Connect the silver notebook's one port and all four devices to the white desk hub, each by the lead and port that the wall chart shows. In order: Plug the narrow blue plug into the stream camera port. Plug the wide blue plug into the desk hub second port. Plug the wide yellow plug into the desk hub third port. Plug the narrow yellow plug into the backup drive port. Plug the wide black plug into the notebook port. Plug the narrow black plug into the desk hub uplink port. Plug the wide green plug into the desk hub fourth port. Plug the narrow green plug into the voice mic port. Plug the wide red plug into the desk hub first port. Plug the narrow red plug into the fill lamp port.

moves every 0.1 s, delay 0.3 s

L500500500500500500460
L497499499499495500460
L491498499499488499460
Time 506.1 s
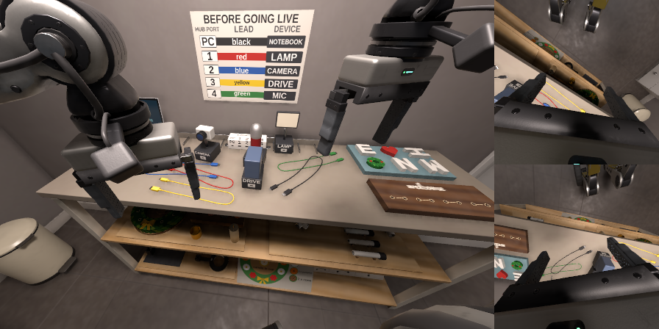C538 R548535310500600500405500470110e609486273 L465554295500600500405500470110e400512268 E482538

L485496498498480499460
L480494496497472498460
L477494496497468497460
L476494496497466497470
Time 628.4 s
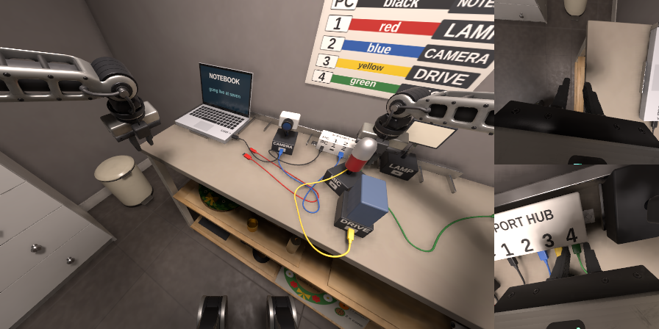C546 R601595349506599511586500449026e617521277 L424578349474594523567500574026e394506282 E500546

R474456501
R462469503
R456482504
R461491503
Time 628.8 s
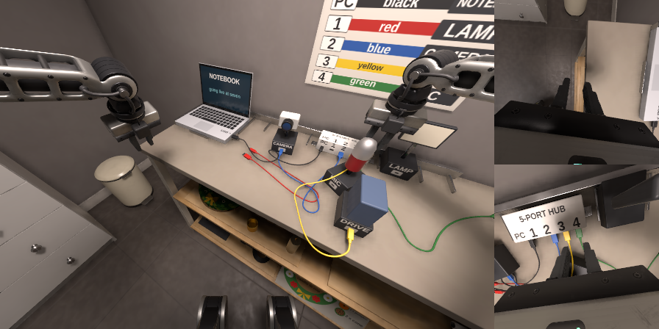C546 R596576348506599511586500449026e618515275 L424578349474594523567500574026e394506282 E500546

R472494502e488492511
R486497501
hold
hold
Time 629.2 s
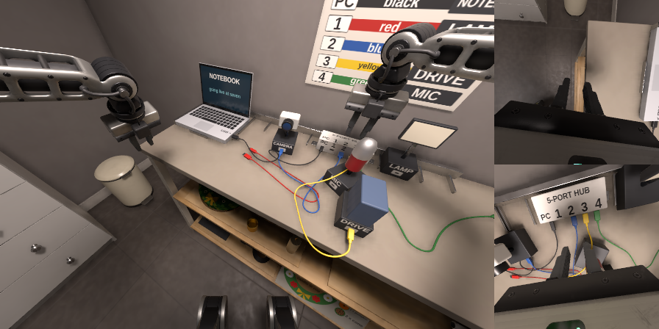C546 R580568350507599511586500449026e612511280 L424578349474594523567500574026e394506282 E500546

hold
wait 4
B500500496
B500500486
R501500500 B500500472
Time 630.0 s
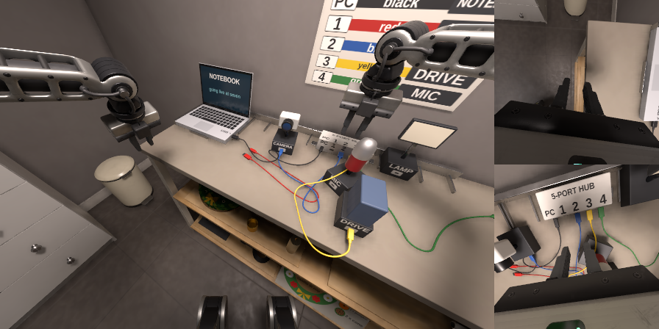C546 R578568350506599511586500449026e610509282 L424578349474594523567500574026e394506282 E500546

R502500500500501500500 L502499501 B500500458
B500500446
R501500499 B500500437
R501500499 B500500430
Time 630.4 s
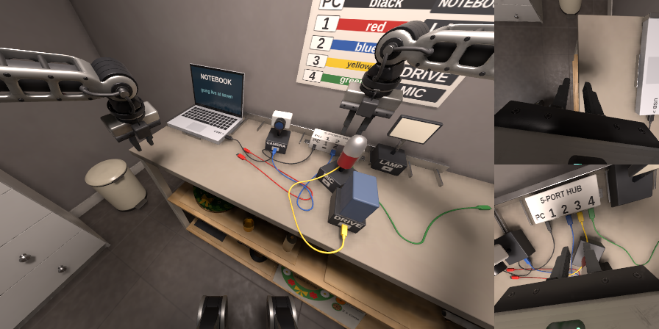C546 R578568350506599511586500449026e610509284 L424578349474594523567500574026e393506281 E500546

L501500500 B500500427
B500500428
B500500432
B500500438
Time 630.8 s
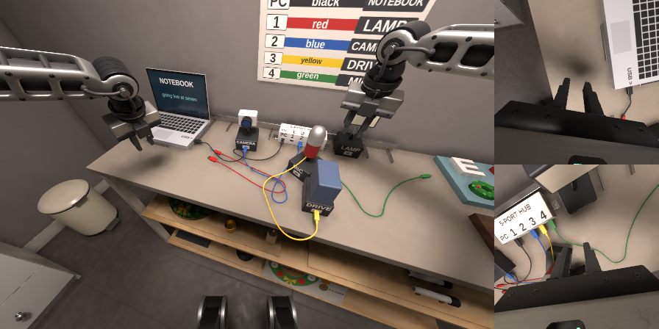C546 R578568350506599511586500448026e609509285 L425578349474594523567500574026e393506279 E500546

B500500448
L499500500 B500500460
R499500500 B500500474
R498500501 L498501499 B500500489
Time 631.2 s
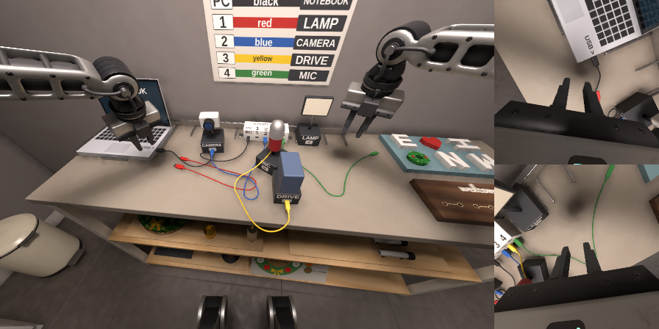C546 R578568350506599511586500448026e610509284 L425578349474594523567500574026e393506281 E500546

hold
hold
hold
L500499500
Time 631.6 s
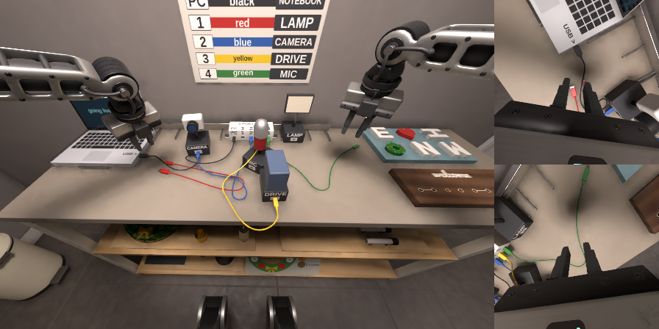C546 R578568350506599511586500448026e611509282 L424578349474594523567501574026e394506283 E500546

hold
hold
R508505507504506497500
R518510516509513494500
R527516524513519489500
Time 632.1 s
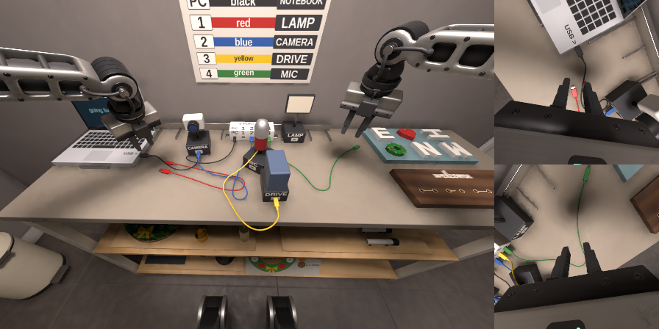C546 R578568350506599511586500448026e611509282 L424578349474594523567500574026e394506282 E500546

R533518529516523485500
R535520531516525483500
R535521530514525483500
R528522524510518487500
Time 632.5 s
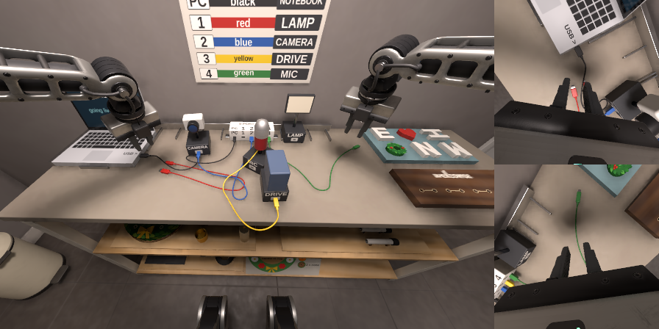C546 R586573358522595522572499431026e610510283 L424578349474594523567500574026e394506282 E500546

R520522516506510492500
R512518508503504496500
R507513504
R504508502
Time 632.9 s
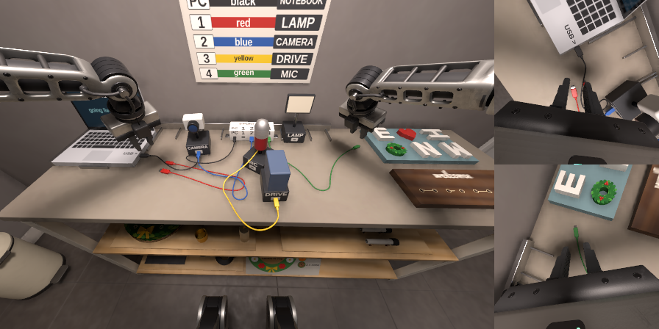C546 R600582369548584526548500412026e603515291 L424578349474594523567500574026e394506282 E500546

R502506501
R501503501
hold
hold
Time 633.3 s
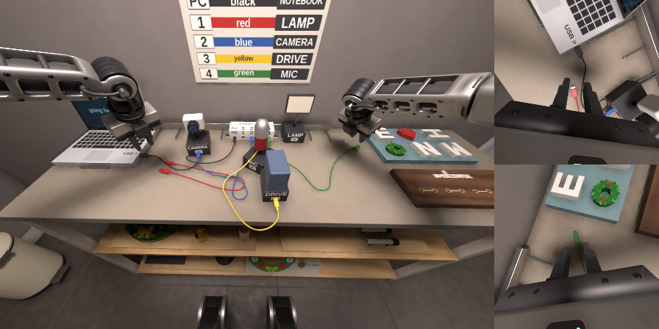C546 R603587371551582527546500411026e601518293 L424578349474594523567500574026e394506282 E500546

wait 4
R499500500
hold
hold
hold
R506510503500501500500
R511520507
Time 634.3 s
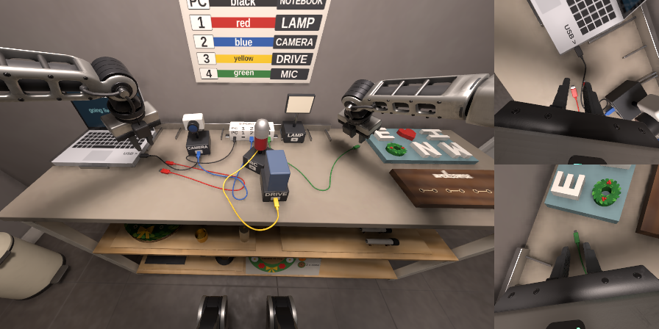C546 R603587371551582527546500411026e600519293 L424578349474594523567500574026e394506282 E500546

R513525508
R512523507
R510518505
R506513504
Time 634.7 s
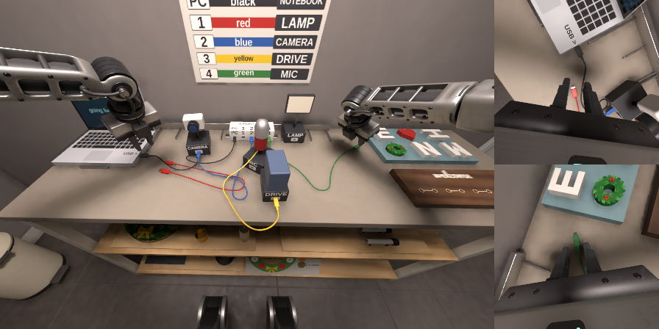C546 R606593373551582526546500411026e599522294 L424578349474594523567500574026e394506282 E500546

R503508502500500500500
R502505501
hold
hold
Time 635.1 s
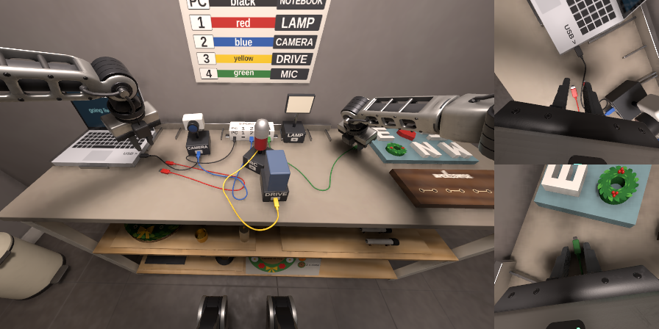C546 R609600375551582526546500411026e597527295 L424578349474594523567500574026e394506282 E500546

hold
hold
R501501500500500500474
hold
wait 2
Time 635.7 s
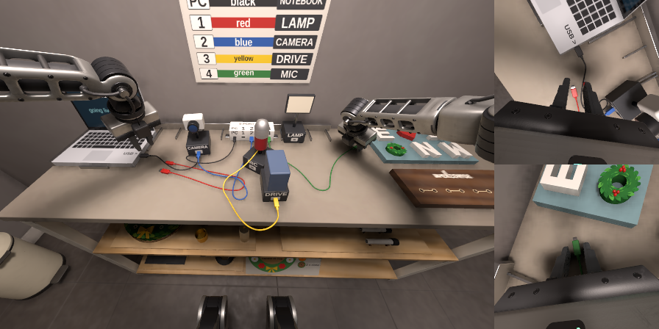C546 R610601375551582526546500411026e597528296 L424578349474594523567500574026e394506282 E500546

hold
hold
R496489498 L498492493499504499474
R492475497e504481496 L496483486498508498500
R485459497500499500500 L494477482498511497500
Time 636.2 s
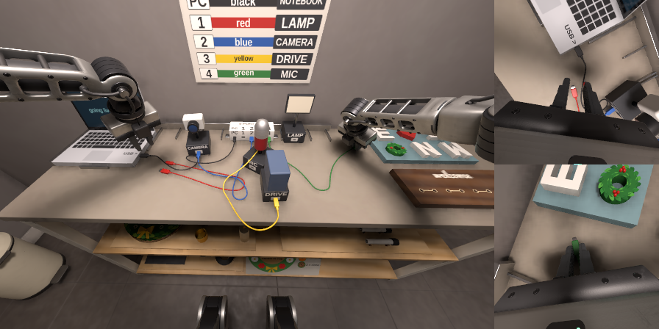C546 R610601375551582526546500411012e597528296 L424578349474594523567500574026e394506282 E500546

R480451499500497499500 L493476481497512497500
R476444502500495499500 L494475481496512497500
R474441504500494499500 L494475480496512498500
R472439505500493499500 L493475480496512498500
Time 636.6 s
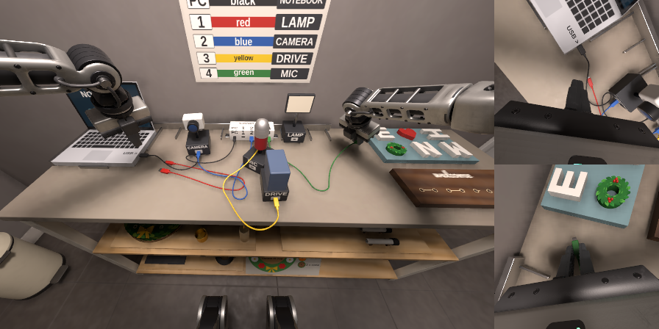C546 R606591374551582527546500411012e598521295 L423571344479595523574500567000e389505276 E500546

R471440506501493499500 L493475481496512498500
R469441506501492499500e485471500 L494476481496512498500
R467443507501492498500 L494476481496512498500
R461447509502491498500 L494479482496510498500
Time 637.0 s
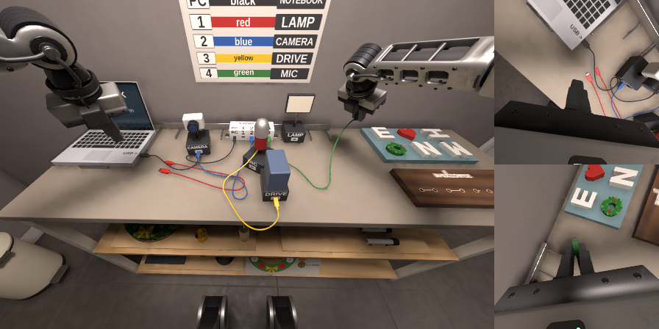C546 R595566375549581531554500416012e597509293 L420560335487597521585500552000e383505266 E500546

R455452511502489498500 L495483486497508499500
R451457513503487497500 L498490492498505500500
R447463514504487496500
R444468514505486496500 L500500500
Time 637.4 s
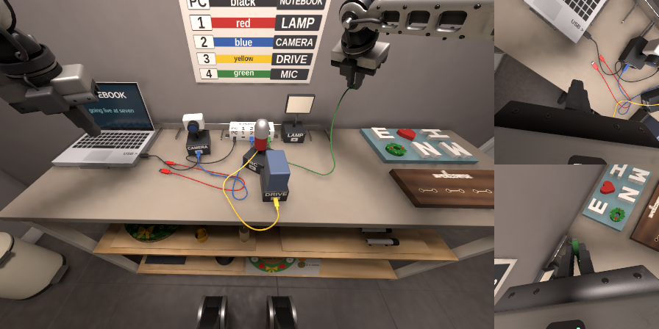C546 R580541378547579539564500423012e589499294 L417550327493598518593500537000e380507259 E500546

R441471514505486497500
R439476512504486498500
R436484508503486498500
R434494504503487498500
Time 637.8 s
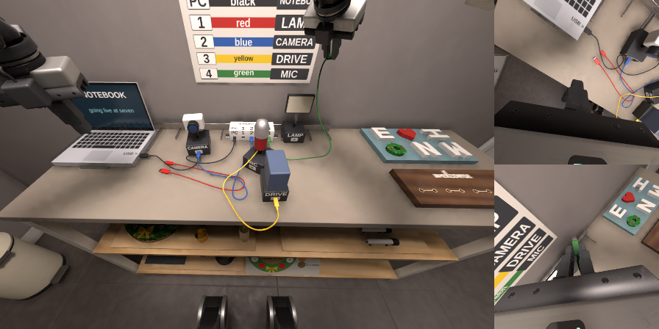C546 R558525384542575552578500437012e575493296 L417548325494598516595500533000e379507258 E500546

R434502500502488499500
R434509496500488500500
R435514493499489501500
R438519489499490501500
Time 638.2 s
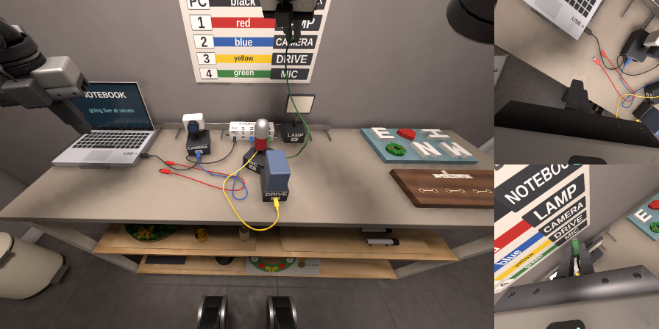C546 R530517388533571563589500454012e557492298 L417548325494598516594500533000e379507258 E500546

R441524485498492501500
R449529478498495501500
R458535470497498501500
R469539464496500501500
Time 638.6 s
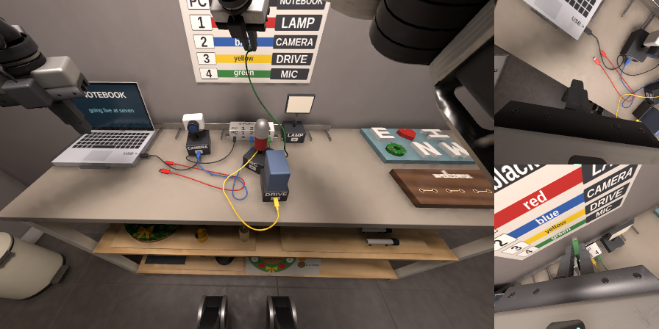C546 R502523385522571566595500469012e541496298 L417548325494598516594500533000e379507258 E500546

R477542460495502502500
R483544459495504502500e499503501
R485544458495505501500e495505500
R486542458495505501500
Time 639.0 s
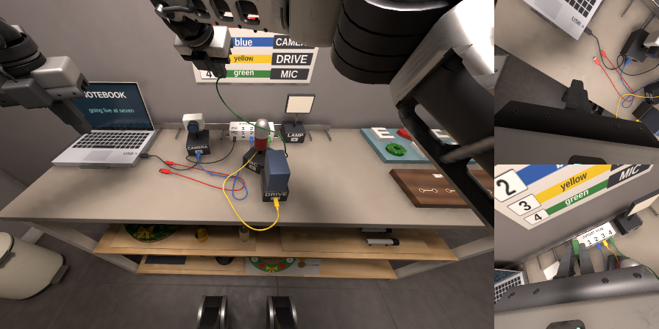C546 R483538373518574564596500474012e534500298 L417548325494598516594500533000e379507258 E500546

R490542458496506501500
R497539460497507501500
R505535462497507501500 L501499501500501500500
R512531465498508501500 L510497507500504500500
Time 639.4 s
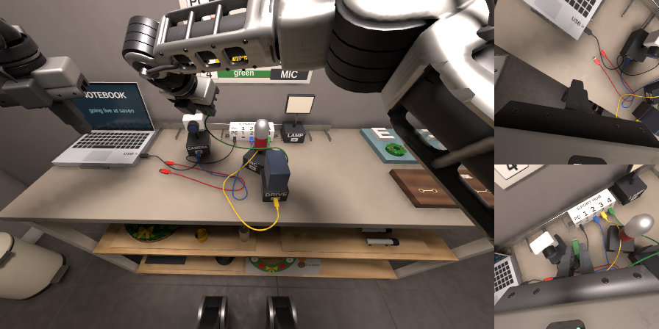C546 R476556355520579558594500467012e532503298 L417548325494598516594500533000e379507258 E500546

R516528468498509501500 L522495515499507500500e512485517
R517526469498509500500 L534492523499511500500e521478527
R519526472499508500500 L542489529499515499500
R523526482500507500500 L547488532498517499500
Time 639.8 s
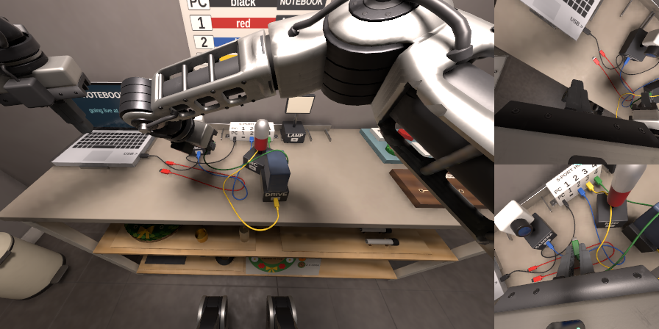C546 R478572339525581553591500458012e532506300 L418547326495598516595500530000e380506259 E500546

R526524494499506500500 L549488533498517500500
R525519503499505500500 L550488534498517500500
R521514507 L549488533499517500500
R515509507500501500500 L550490530499517500500
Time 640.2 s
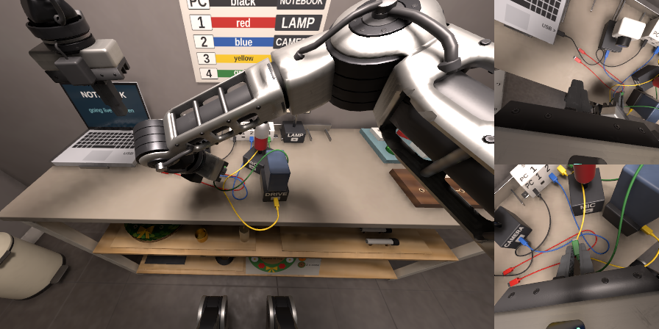C546 R486583327530582549585501447012e535509302 L435543338498599514599500510000e392497274 E500546

R510506505500501500500 L553493525499516500500
R506503504 L555497518499516500500e549497523
R504502502 L556500512500515500500
R502501501 L555503505500514500500
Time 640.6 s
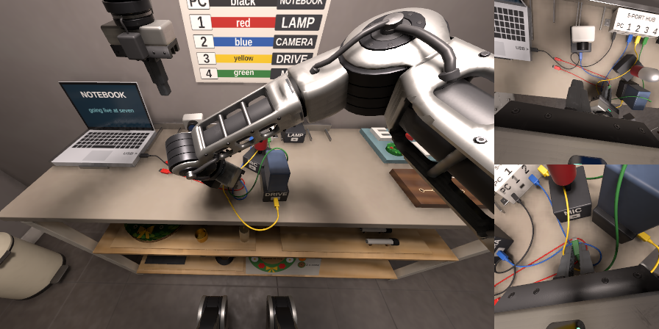C546 R495590329532582547582500443012e541512304 L457538352501599511599500485000e411493289 E500546

L555507499500512500500
L555509496500511500500
L555510494500512500500
L553511493500511500500
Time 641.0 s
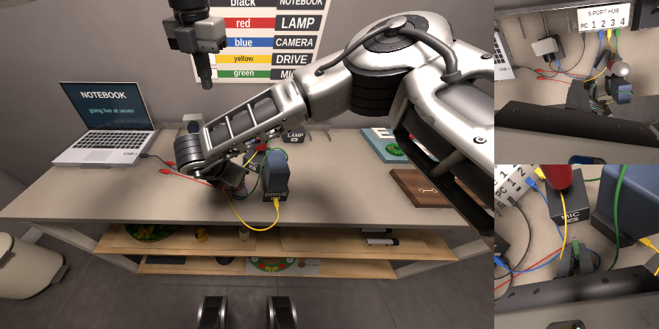C546 R497591330533582547582500442012e543512304 L481538357504600509593500463000e432493298 E500546

L547512494500510500500
L531517496500507500500
L515521499500503500500
L504518500
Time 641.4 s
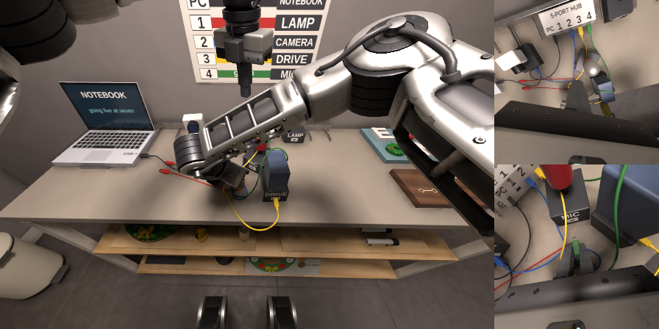C546 R497591330533582547582500442012e543512304 L505542354505600508585500448000e450497301 E500546

L501512500
L500508500
L500506500
hold
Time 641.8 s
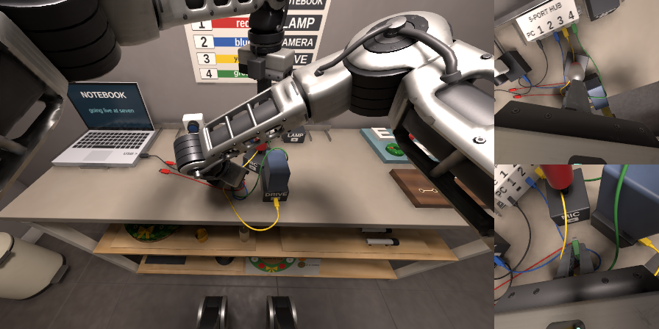C546 R497591330533582547582500442012e543512304 L514550353505600507582500442000e457501302 E500546

hold
hold
R506507509500501500500 L500508501
R512514518500502500500 L501517501
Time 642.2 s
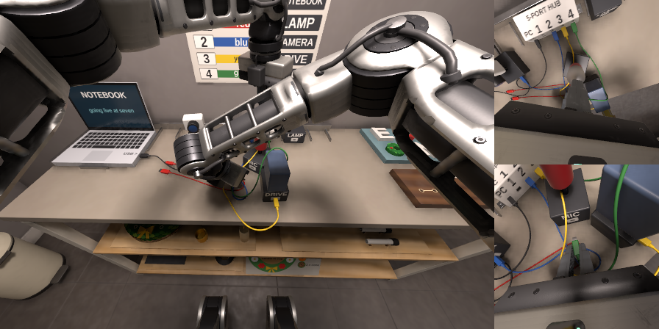C546 R497591330533582547582500442012e543512304 L514553353505600507582500442000e456502303 E500546

R515515520500502500500 L501518501
R512509517 L500514500
R507504510 L499512500
L500516500
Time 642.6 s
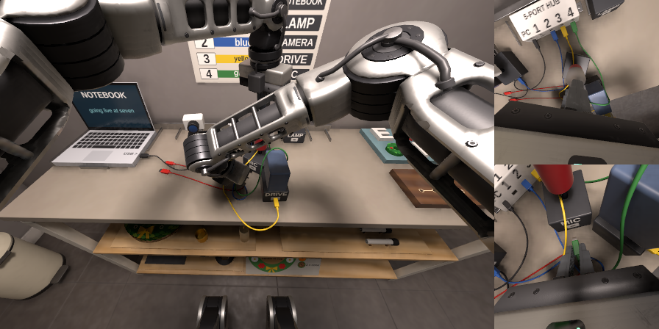C546 R500595335534582546581500441012e544514305 L514557353505600507582500442000e456503303 E500546

L500517500
hold
hold
hold
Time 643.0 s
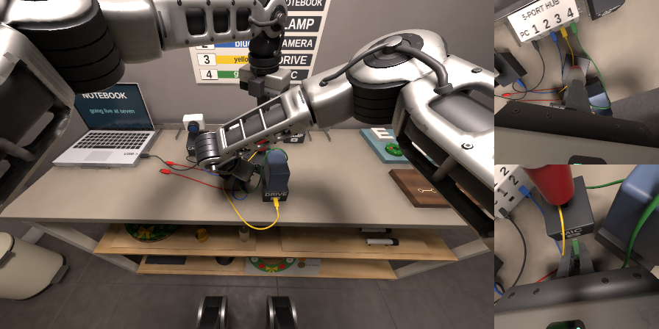C546 R503597339534582546580500440012e546516306 L514558354506599508582500442000e455505304 E500546

hold
R500501502
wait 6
R500501502
hold
R501501502
R502502505
R504502507
R505501507
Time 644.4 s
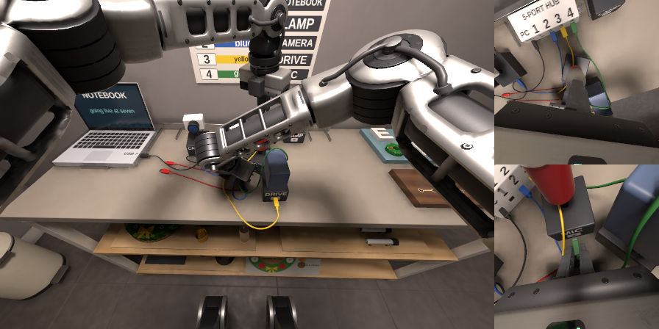C546 R503597339534582546580500441012e546516306 L514558354505600508582500442000e455505304 E500546

R505500507
hold
hold
R505501508
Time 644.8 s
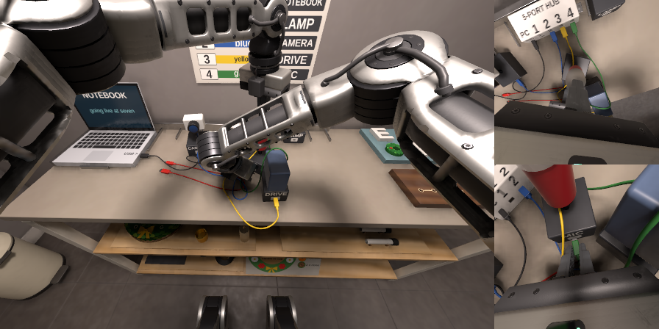C546 R504597340533582546581500441012e547516306 L514558354506599508582500442000e455505304 E500546

R506501510501501499500
hold
hold
R506501510
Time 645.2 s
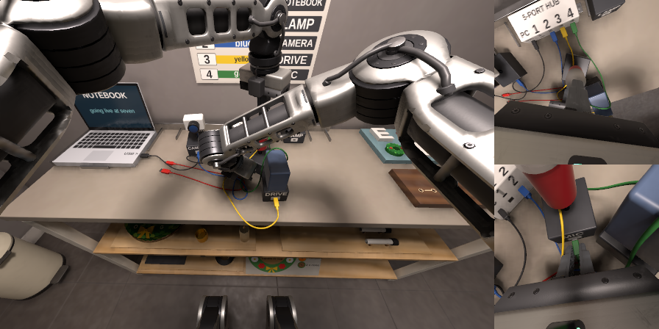C546 R504597341533583545581500441012e548516306 L514558354506599509582500442000e455505304 E500546

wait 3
R506501510
hold
hold
R503501505
R499500500
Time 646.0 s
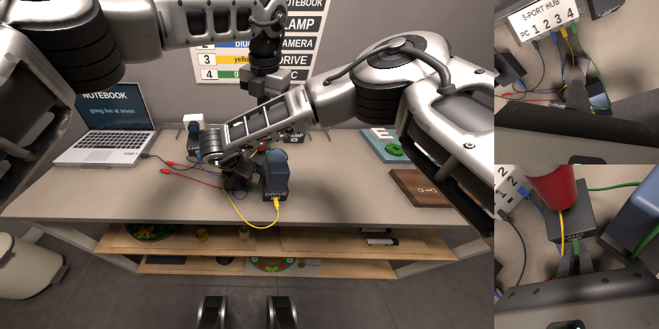C546 R504597341533583545581500441012e548516307 L514558354506599509582500442000e455505304 E500546

R496500496
R494500493
R494500492
hold
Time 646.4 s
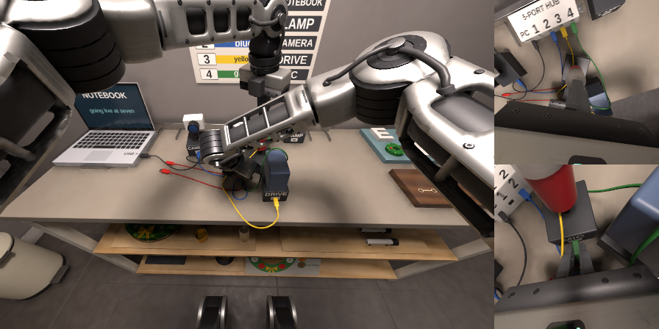C546 R504597341534582546580500440012e548516306 L514558354505600508582500442000e455504304 E500546

hold
hold
hold
hold
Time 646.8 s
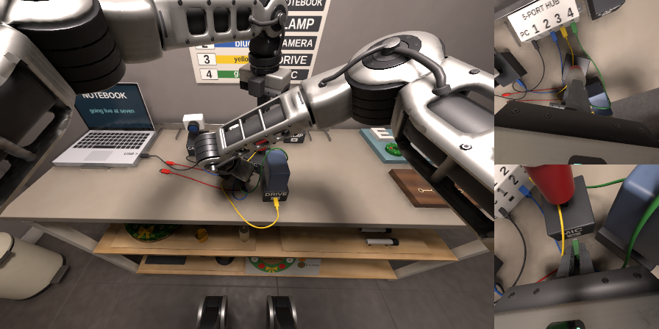C546 R503597339534582546580500440012e546516306 L514558354505600508582500442000e455505304 E500546

hold
R500502502
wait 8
R503501503500499500500
R505502506500498500500
R505502508
R505502508501500499500
hold
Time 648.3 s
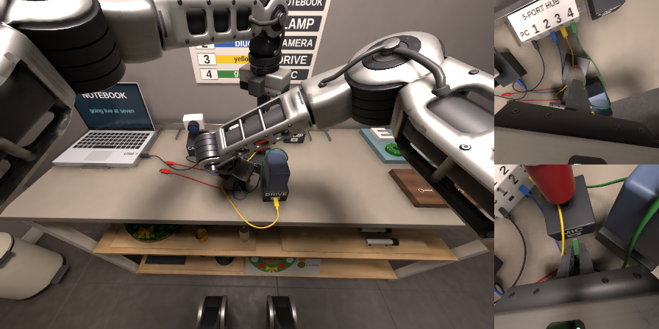C546 R503597339534582547581500441012e547516306 L514558354506600508582500442000e455505304 E500546

hold
R506503508
R507504510501500499500
R507504510e499500500
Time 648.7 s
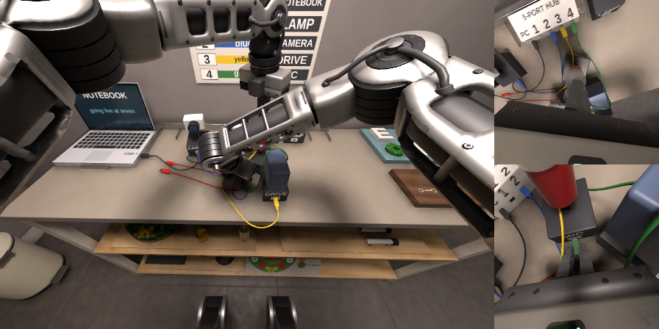C546 R504597341533582547581500442012e547516306 L514558354506599509582500442000e455505304 E500546

L499517500498501501500
R506504508501501499500
hold
L499518500
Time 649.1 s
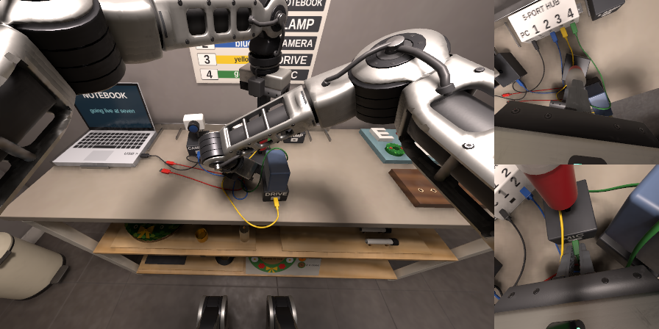C546 R505597342534581548582500442012e547516306 L514558354506599509582500442000e455504304 E500546

L499519500
L499520500
R505504507 L499522500
L499523500
R506504508502500499500
R507505509503499498500 L499524499
R507504510500501500500
R507503510497503502500
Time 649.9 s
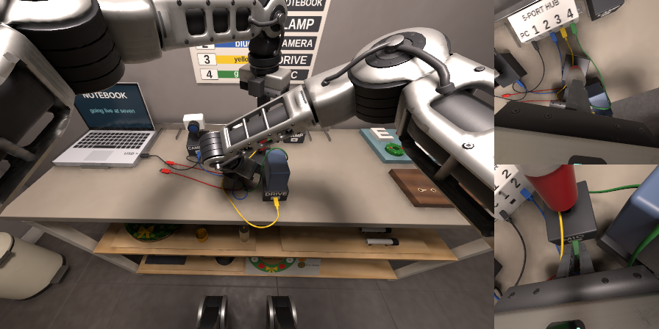C546 R505597342534581548582500442012e547516306 L514558355506599509582500442000e455505305 E500546

R507504510499502500500
R507505510502501498500
hold
hold
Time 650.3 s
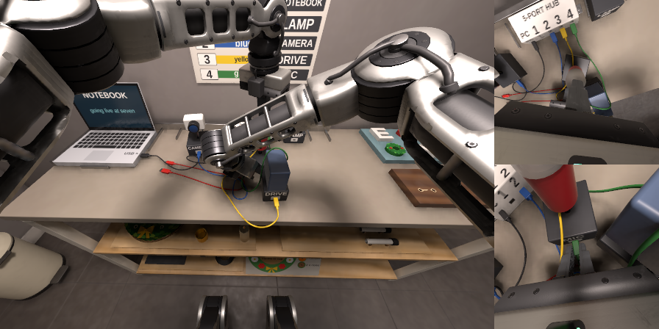C546 R505597342532583546582501442012e548516307 L514558355506599509582500442000e455505305 E500546

R505503507 L499521500
R503502505 L499518500
R501501502500500500500
R500500499499500500500
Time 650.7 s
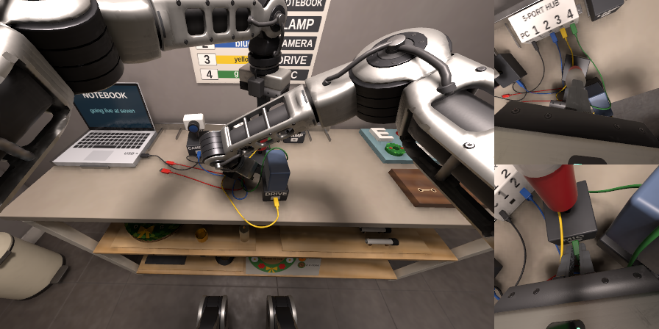C546 R505597342533581547582500442012e548516307 L514558355506599510582500442000e455505305 E500546

R499500499 L500517500
R499500499499501500500
hold
hold
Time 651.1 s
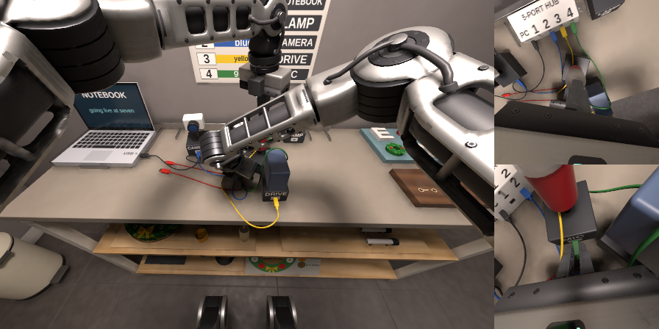C546 R505597341533582547582500442012e548515306 L514558354506600508581500442000e455504304 E500546

R499501499500500500515 L500506500499500500526
R499501500 L499495500
R500501501 L496485501500498501500
R500498500 L493481501501494500500
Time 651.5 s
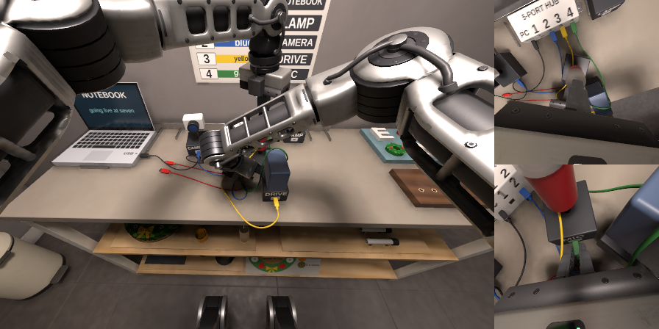C546 R505597341533582547581500442012e548516306 L514558354505600508581500442000e455504304 E500546

R497490494 L484496501502484499500e482489498
R494480487500498500500 L473517503503475498500e470493500
R494468480500491500500 L467527503503469498500
R498459475500485500500 L466528503504468499500
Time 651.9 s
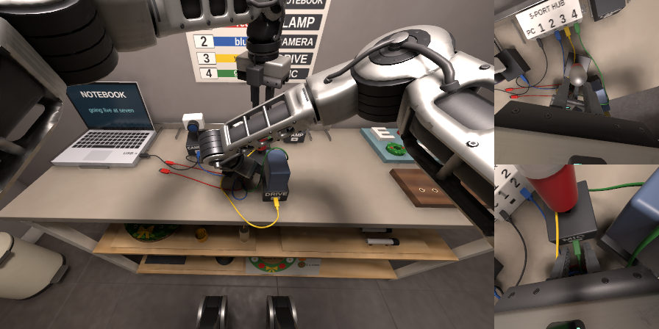C546 R504596341533582547581500442027e548515306 L512552354505600508585500448026e455502303 E500546

R504453472500479500500 L467528503504467500500
R507451470500475500500 L466528503504467500500
R509451470499473500500e541462481 L467528503504468500500
R510452472499472499500 L469525503504471500500
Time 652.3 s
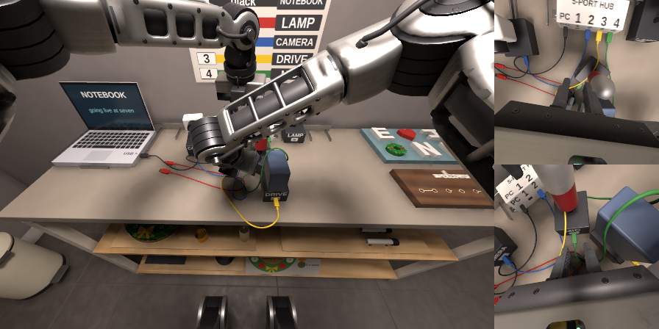C546 R502581331525582552590501456027e552505304 L498564355501599515600500491026e442500303 E500546

R517458484500470499500 L475520503503477501500
R526467499500468500500 L483514502501483501500
R533482518500470500500 L492508501500491501500
R534496529500474500500
